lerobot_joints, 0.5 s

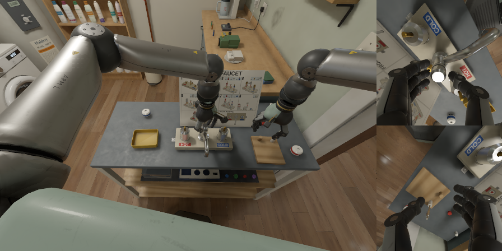R joints 109 40 -119 100 -71 12 92, 543 -245 159, -1 0 -100, 56 83 0, 59, tips 0 -39 145, 23 37 146, 0 38 147, -23 37 147. L joints 98 12 -109 90 -71 5 136, 542 17 128, 6 -3 -100, -85 53 -6, 38, tips 0 28 145, 23 -27 147, 0 -28 147, -23 -27 147. Torso joints 760. Base. Head 11 53. Camera 129 13 678, 59 12 -80, 19 -98 0
{"right_j1.pos": 109.2, "right_j2.pos": 39.5, "right_j3.pos": -119.5, "right_j4.pos": 99.5, "right_j5.pos": -70.9, "right_j6.pos": 11.9, "right_j7.pos": 92.2, "right_grip.pos": 47, "right_thumb_x.pos": 0.0, "right_thumb_y.pos": -39.0, "right_thumb_z.pos": 145.1, "right_index_x.pos": 23.0, "right_index_y.pos": 37.3, "right_index_z.pos": 146.5, "right_middle_x.pos": 0.0, "right_middle_y.pos": 37.6, "right_middle_z.pos": 146.8, "right_ring_x.pos": -23.0, "right_ring_y.pos": 37.0, "right_ring_z.pos": 146.7, "left_j1.pos": 98.4, "left_j2.pos": 11.9, "left_j3.pos": -108.6, "left_j4.pos": 89.8, "left_j5.pos": -70.7, "left_j6.pos": 5.3, "left_j7.pos": 136.2, "left_grip.pos": 30, "left_thumb_x.pos": 0.0, "left_thumb_y.pos": 28.2, "left_thumb_z.pos": 144.8, "left_index_x.pos": 23.0, "left_index_y.pos": -27.1, "left_index_z.pos": 146.7, "left_middle_x.pos": 0.0, "left_middle_y.pos": -27.6, "left_middle_z.pos": 146.9, "left_ring_x.pos": -23.0, "left_ring_y.pos": -27.2, "left_ring_z.pos": 146.9, "t1.pos": 760.2, "forward.pos": 0.0, "left.pos": 0.0, "turn_left.pos": 0.0, "pan.pos": 11.0, "tilt.pos": 53.1}

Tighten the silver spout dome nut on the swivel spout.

{"right_j1.pos": 109.2, "right_j2.pos": 39.5, "right_j3.pos": -119.4, "right_j4.pos": 99.5, "right_j5.pos": -70.9, "right_j6.pos": 11.9, "right_j7.pos": 92.2, "right_grip.pos": 47, "right_thumb_x.pos": 0.0, "right_thumb_y.pos": -38.6, "right_thumb_z.pos": 145.1, "right_index_x.pos": 23.0, "right_index_y.pos": 37.7, "right_index_z.pos": 146.5, "right_middle_x.pos": 0.0, "right_middle_y.pos": 37.5, "right_middle_z.pos": 146.3, "right_ring_x.pos": -23.0, "right_ring_y.pos": 37.6, "right_ring_z.pos": 146.7, "left_j1.pos": 98.1, "left_j2.pos": 10.8, "left_j3.pos": -108.0, "left_j4.pos": 89.2, "left_j5.pos": -72.6, "left_j6.pos": 4.3, "left_j7.pos": 169.4, "left_grip.pos": 20, "left_thumb_x.pos": 0.0, "left_thumb_y.pos": 23.2, "left_thumb_z.pos": 144.8, "left_index_x.pos": 23.0, "left_index_y.pos": -20.9, "left_index_z.pos": 146.7, "left_middle_x.pos": 0.0, "left_middle_y.pos": -20.4, "left_middle_z.pos": 146.9, "left_ring_x.pos": -23.0, "left_ring_y.pos": -20.1, "left_ring_z.pos": 146.9, "t1.pos": 760.1, "forward.pos": 0.0, "left.pos": 0.0, "turn_left.pos": 0.0, "pan.pos": 11.0, "tilt.pos": 53.1}
